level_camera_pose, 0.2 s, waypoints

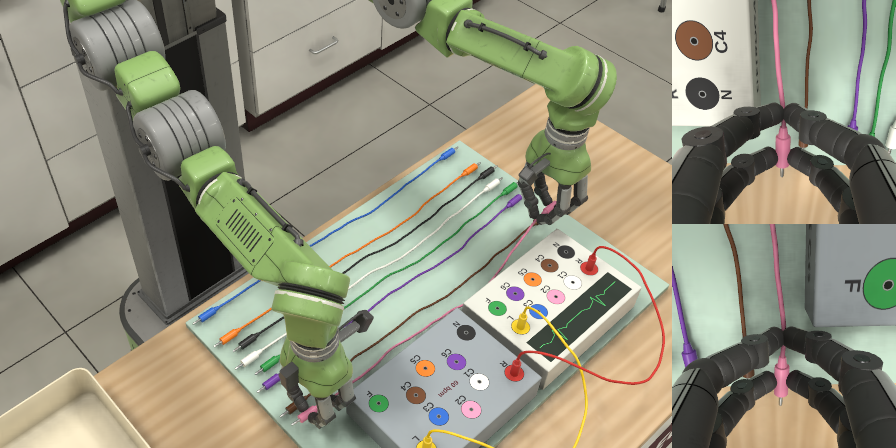R -33 1030 593, 1 100 2, 66 0 -75, 0, tips 19 -6 148, 18 6 148, -18 9 147, -18 -13 147. L 320 991 916, -1 100 -1, -66 0 75, 0, tips 18 6 148, 18 -8 148, -18 -12 146, -18 10 147. Base. Camera 1082, -1 75 67, 100 1 0
R492758398501600502566500425000t500500500i500500500m500500500r500500500 L580748479499600499434500575000t500500500i500500500m500500500r500500500 B500500500

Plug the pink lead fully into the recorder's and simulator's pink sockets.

R492751398502600501566500425000t500510496i500487494m500488495r500512495 L580742477498600498426500568000t500490496i500513494m500510496r500490496
